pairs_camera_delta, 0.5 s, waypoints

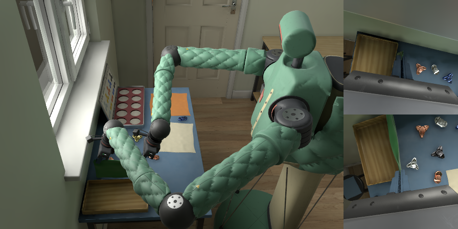R -141 211 1435, -44 71 55, -5 -63 78, 3. L -339 213 1422, -44 71 54, -6 -63 78, 3. Base. Camera 1217, 2 -78 -63

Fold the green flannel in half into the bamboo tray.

R: position x=-19 y=+44 z=+4 rotation rx=+4.0 ry=-0.1 rz=+0.2 grip=-3 | L: position x=-19 y=+45 z=+4 rotation rx=+3.6 ry=-0.2 rz=+0.5 grip=-3 | base forward=+0 left=+0 turn_left=+0.0
